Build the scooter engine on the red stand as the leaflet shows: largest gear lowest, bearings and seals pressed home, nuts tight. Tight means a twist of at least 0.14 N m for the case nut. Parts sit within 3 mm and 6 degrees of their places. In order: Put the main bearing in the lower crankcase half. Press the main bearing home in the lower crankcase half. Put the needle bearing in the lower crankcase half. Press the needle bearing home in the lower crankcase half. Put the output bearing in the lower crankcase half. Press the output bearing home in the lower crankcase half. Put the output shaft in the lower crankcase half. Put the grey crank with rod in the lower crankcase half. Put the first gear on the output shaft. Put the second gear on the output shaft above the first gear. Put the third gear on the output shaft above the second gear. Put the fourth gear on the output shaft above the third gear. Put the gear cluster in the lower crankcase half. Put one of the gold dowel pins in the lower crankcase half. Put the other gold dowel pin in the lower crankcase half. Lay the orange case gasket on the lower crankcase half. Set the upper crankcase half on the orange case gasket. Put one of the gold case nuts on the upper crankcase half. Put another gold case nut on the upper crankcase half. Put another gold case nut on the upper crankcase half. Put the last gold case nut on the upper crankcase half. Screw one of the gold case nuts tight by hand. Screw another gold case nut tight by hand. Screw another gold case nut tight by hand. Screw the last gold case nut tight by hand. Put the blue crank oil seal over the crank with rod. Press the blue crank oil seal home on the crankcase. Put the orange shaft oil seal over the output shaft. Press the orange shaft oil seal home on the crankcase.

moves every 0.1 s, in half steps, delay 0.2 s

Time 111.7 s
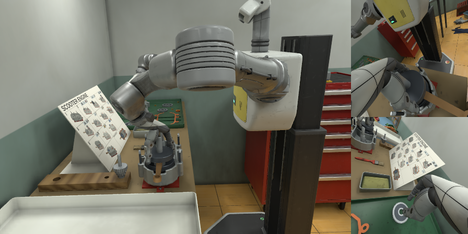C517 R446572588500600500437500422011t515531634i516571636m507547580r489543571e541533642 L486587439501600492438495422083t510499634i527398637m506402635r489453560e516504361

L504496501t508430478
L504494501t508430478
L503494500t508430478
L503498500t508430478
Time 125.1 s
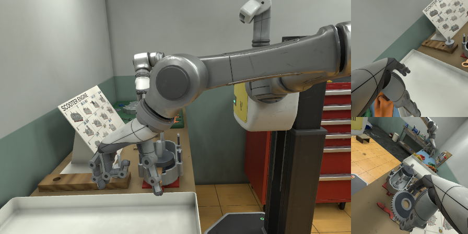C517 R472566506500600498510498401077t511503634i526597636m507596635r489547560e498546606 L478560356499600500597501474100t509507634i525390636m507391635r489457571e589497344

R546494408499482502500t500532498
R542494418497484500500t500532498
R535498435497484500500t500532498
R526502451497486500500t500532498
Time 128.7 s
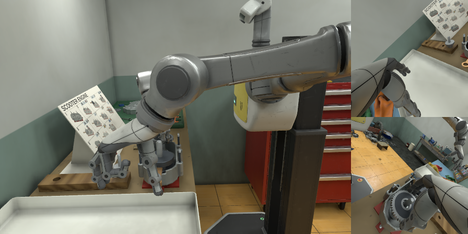C517 R485583475501600500533499406077t511502634i526597636m507596635r489547560e488556581 L478560356499600500597501474100t509507634i525390636m507391635r489457571e589497344

R502502501t499532497
R503506503t499532497
R503508503t499532497i497483499
R503508503t499532497
R502506501t499532497
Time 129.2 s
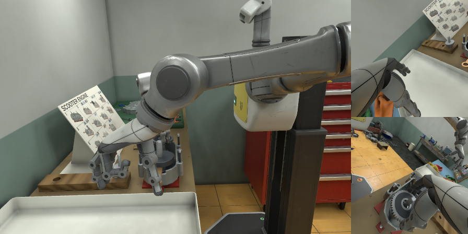C517 R485585475501600500533499406077t511502634i526597636m507596635r489547560e488557581 L478560356499600500597501474100t509507634i525390636m507391635r489457571e589497344

R502506501t499532498
R502506501t499532498
R503508503t499532498
R503508503t499533498
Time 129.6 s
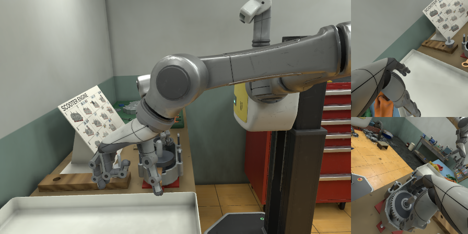C517 R485587475501600500533499406077t511502634i526596636m507596635r489547560e489558581 L478560356499600500597501474100t509507634i525390636m507391635r489457571e589497344

R503506503t499533498
R502506501t499533497
R502504501t499533497
Rt499533497
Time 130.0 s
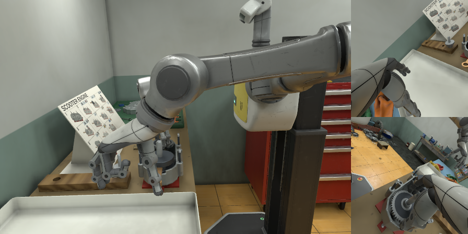C517 R485589475501600500533499406077t511502634i526596636m507595635r489547560e489559581 L478560356499600500597501474100t509507634i525390636m507391635r489457571e589497344

R502496501t499533497
Rt499533497
Rt499533497
R503496503t499532497
Rt499532497
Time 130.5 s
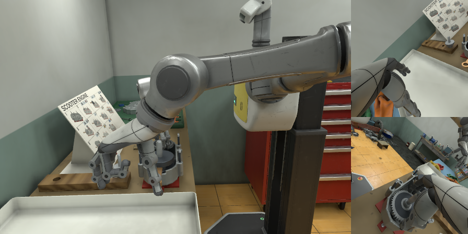C517 R485590475501600500533500406077t511502634i526596636m507596635r489547560e489560581 L478560356499600500597501474100t509507634i525390636m507391635r489457571e589497344

Rt499533497
R502498501t499521500i499489500m500490499
Rt500505500i500498500m500498500
Rt500499500i500501500m500501500
R503498503
Rt500497500i500503500m500503500r500499501
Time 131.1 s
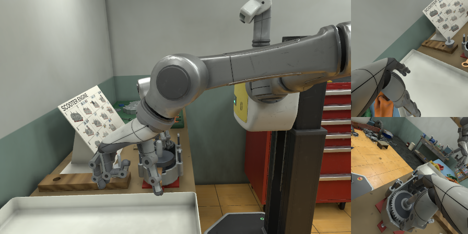C517 R485590475501600500533500406077t511502634i526596636m507595635r489547560e489560581 L478560356499600500597501474100t509507634i525390636m507391635r489457571e589497344

Rt499496500i500506500m500507500r500498505
Rt499495500i500507500m500508500r500499506
Rt500497500r500499506
Rr500499505
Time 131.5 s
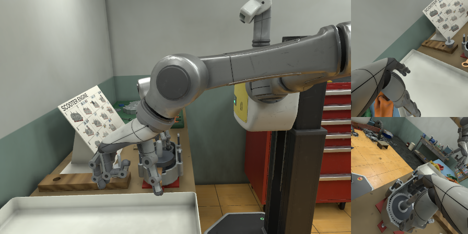C517 R485590475501600500533499406083t510500634i526599636m507599635r489545562e489560581 L478560356499600500597501474100t509507634i525390636m507391635r489457571e589497344

Rm499501500r500499504
R502492501r500499503
R502474501
R502452501
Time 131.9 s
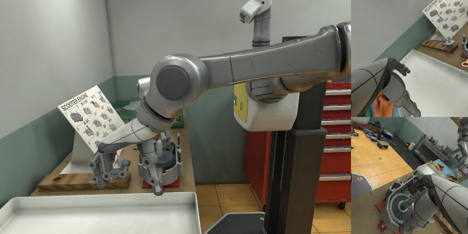C517 R485590475501600500533499406091t510497634i526604636m507605635r489544570e489560581 L478560356499600500597501474100t509507634i525390636m507391635r489457571e589497344

R503432503
R503420503499500502500
R502422501
R502430501497500500500
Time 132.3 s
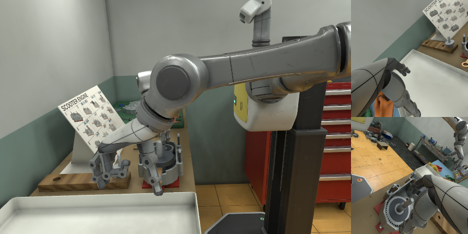C517 R485581475501600500533499406091t510497634i526604636m507605635r489543571e488555581 L478560356499600500597501474100t509507634i525390636m507391635r489457571e589497344

R502442501
R502456504
R502476504
hold
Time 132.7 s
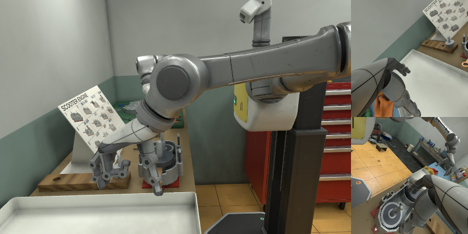C517 R485565475500600498533498406091t510497634i526604636m507605635r489543571e485545580 L478560356499600500597501474100t509507634i525390636m507391635r489457571e589497344

hold
hold
hold
B500498500
B502489500
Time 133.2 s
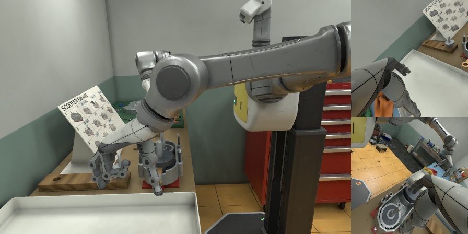C517 R485564475501600498533498406091t510497634i526604636m507605635r489543571e485544580 L478560356499600500597501474100t509507634i525390636m507391635r489457571e589497344

B505475501
B508460502
B510449502
B511444501
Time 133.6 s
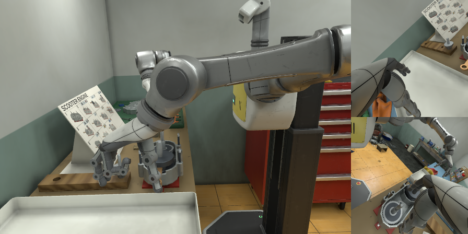C517 R484564483501600499533499406091t510497634i526604636m507605635r489543571e483544590 L476560364499600500597501474100t509507634i525390636m507391635r489457571e588497354

R503498500 B510445501
B509451501
B507461502
B505475501
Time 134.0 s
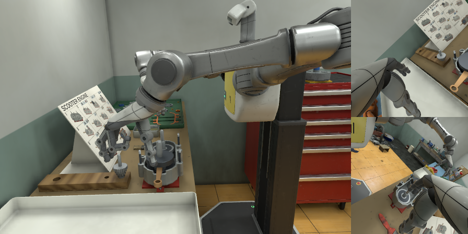C517 R480564505501600498534498406091t510497634i526604636m507605635r489543571e479544607 L473560386499600499597501474100t509507634i525390636m507391635r489457571e585497371

hold
hold
hold
hold
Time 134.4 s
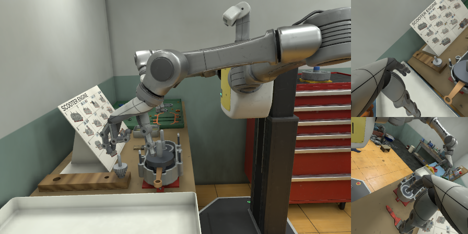C517 R479564514501600498534498406091t510497634i526604636m507605635r489543571e477544617 L472560394499600499597501475100t509507634i525390636m507391635r489457571e584497383

hold
hold
hold
hold
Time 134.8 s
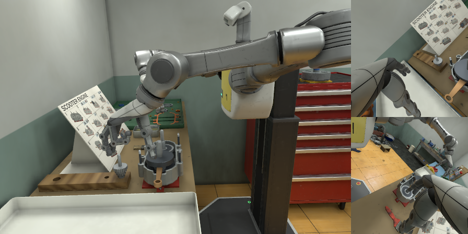C517 R479564512501600498534498406091t510497634i526604636m507605635r489543571e477544617 L472560393499600500597501475100t509507634i525390636m507391635r489457571e584497382

R494498519500504500500
R484498542500506500500
R475498566500508500500
R469498579500510500500
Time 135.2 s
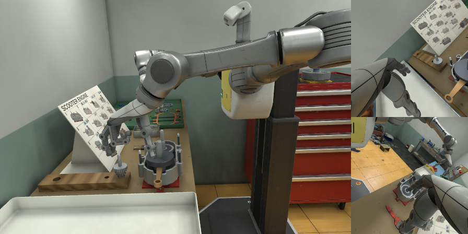C517 R477564516501600498532498405091t510497634i526604636m507605635r489543571e478544621 L472560393499600500597501475100t509507634i525390636m507391635r489457571e584497383

R465500592500512500500
R463500600500514500500
R465498607500514500500
R466498609502514501500
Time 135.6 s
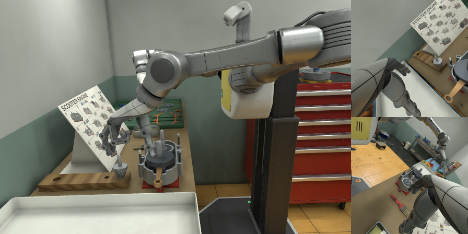C517 R469564534501600497523497403091t510497634i526604636m507605635r489543571e486544637 L472560393499600500597501475100t509507634i525390636m507391635r489457571e584497383

R471498610503516500500
R474498610503518500500
R481498610500518500500
R487500613500518500500
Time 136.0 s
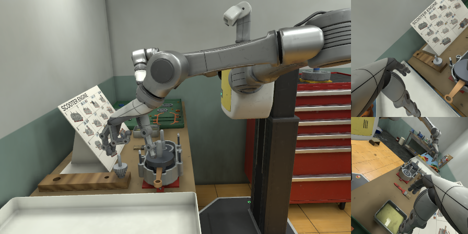C517 R463563557500600498512498401091t510497634i526604636m507605635r489543571e498543654 L472560393499600500597501475100t509507634i525390636m507391635r489457571e584497383

R494500614501518498500
R501498612503518500500
R509498611502520501500
R518500611500522500500
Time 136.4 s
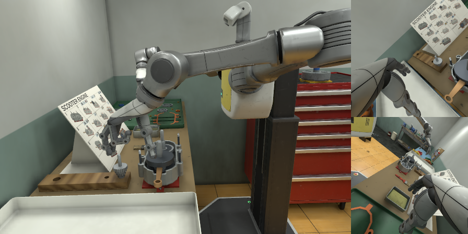C517 R461564578500600497500497400091t510497634i526604636m507605635r489543571e510541665 L472560393499600500597501475100t509507634i525390636m507391635r489457571e584497383

R530500608501522498500
R538498605501522498500e608446549
R547498602501520498500e613430540
R551500603501518498500
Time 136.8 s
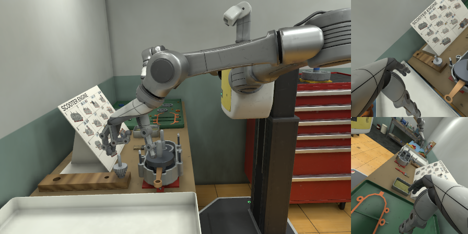C517 R466563603499600497482497402091t510497634i526604636m507605635r489543571e536531681 L472560394499600500597501475100t509507634i525390636m507391635r489457571e584497383

R552504601501516498500
R548506603500516500500
R544514602501516498500
R535520602501518498500
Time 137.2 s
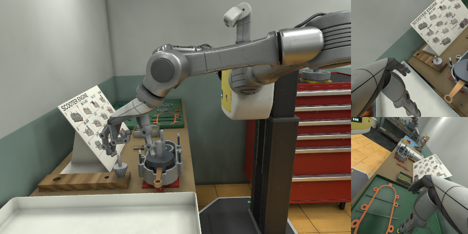C517 R475564622499600497472497404091t510497634i526604636m507605635r489543571e556516685 L472560394499600500597501475100t509507634i525390636m507391635r489457571e584498383

R528526604503518500500
R522532606503518500500
R517540605501516498500
R513546604501516498500
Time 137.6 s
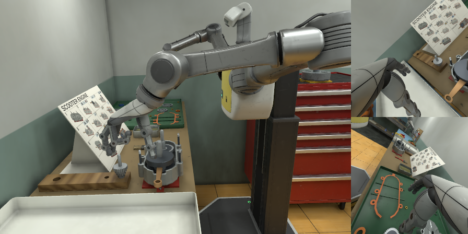C517 R482570646499600498458498409091t510497634i526604636m507605635r489543571e568483674 L472560393499600500597501475100t509507634i525390636m507391635r489457571e583498382

R509550603501516498500
R507550599501516498500
R507550596501516498500
R505548592503516500500
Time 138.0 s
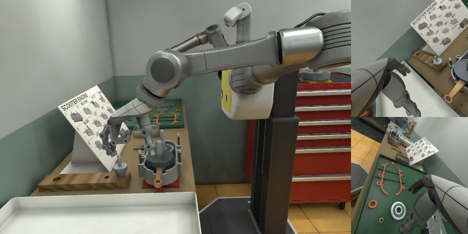C517 R484580668499600498447497415091t510497634i526604636m507605635r489543571e568488677 L472560394499600500597501475100t509507634i525390636m507391635r489457571e583498383

R504542583503514500500
R505536573500512500500
R504532559500510500500
R503524548503508500500
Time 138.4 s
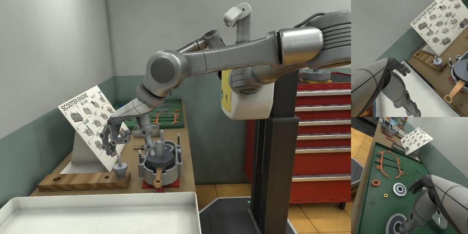C517 R484588684499600498439498420091t510497634i526604636m507605635r489543571e567495679 L472560394499600500597501475100t509507634i525390636m507391635r489457571e583498383

R502516534503506500500
R503512521
R504506511500502500500
hold
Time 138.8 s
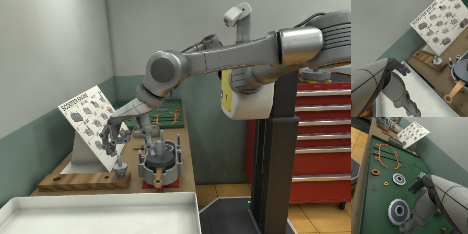C517 R485593694499600498435498424091t510497634i526604636m507605635r489543571e566502682 L472560394499600500597501475100t509507634i525390636m507391635r489457571e583498383

hold
R501498498
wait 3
R501512498 Le496488499
R500526497
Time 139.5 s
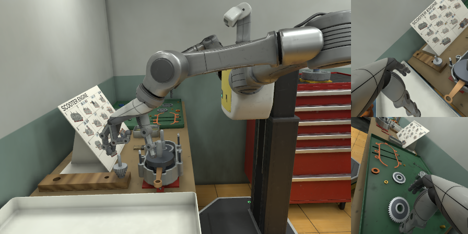C517 R485593695499600498435498424091t510497634i526604636m507605635r489543571e566502682 L472560394499600500597501475100t509507634i525390636m507391635r489457571e583498383

R500536497
R501540498502500501500
R501534498
R503528497
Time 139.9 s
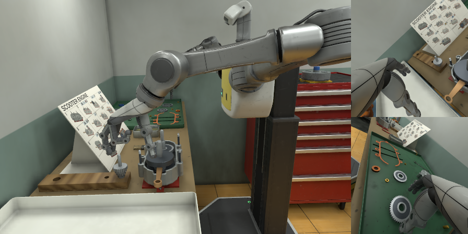C517 R484598694499600498435498424091t510497634i526604636m507605635r489543571e565505684 L472560394499600500597501475100t509507634i525390636m507391635r489457571e583497382

R501520498
R502512501
R503506500
hold
